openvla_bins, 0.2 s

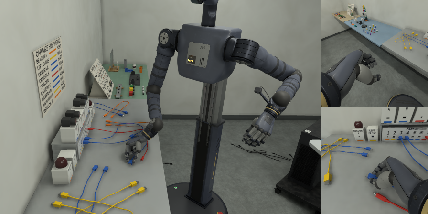R -147 267 1282, -11 96 -25, -99 -9 10, 1, tips 16 34 125, 15 60 126, 6 40 64, -9 38 59, -21 38 54. L 364 130 1090, -53 69 49, 33 -36 87, 30, tips 15 -24 124, 21 -69 125, 4 -69 125, -12 -70 122, -27 -72 109. Base. Camera 776, 5 -92 -40

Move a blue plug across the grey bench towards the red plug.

128 128 128 128 128 128 0 126 109 135 125 148 135 128 128 128 128 128 128 128 128 128 128 128 128 128 128 128 79 128 128 128 128 128 128 128 128 128 128 128 128 128 128 128 128 128 128
